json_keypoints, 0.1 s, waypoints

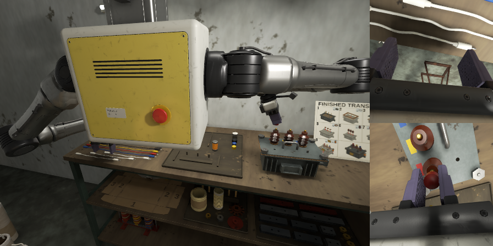R 438 -438 231, -11 -42 -90, -98 22 1, 23. L 311 440 60, 0 0 -100, 0 -100 0, 94. Base. Camera -451 -207 573, 90 22 -38, 22 -97 -4
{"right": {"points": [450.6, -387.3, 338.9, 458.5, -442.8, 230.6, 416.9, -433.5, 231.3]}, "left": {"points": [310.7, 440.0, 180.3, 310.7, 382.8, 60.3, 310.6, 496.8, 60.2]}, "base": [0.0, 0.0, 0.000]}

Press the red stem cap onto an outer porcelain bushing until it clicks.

{"right": {"points": [448.8, -391.8, 334.8, 447.0, -444.8, 226.7, 427.2, -440.3, 226.7]}, "left": {"points": [310.9, 440.5, 180.5, 310.9, 383.5, 60.6, 310.9, 497.5, 60.5]}}
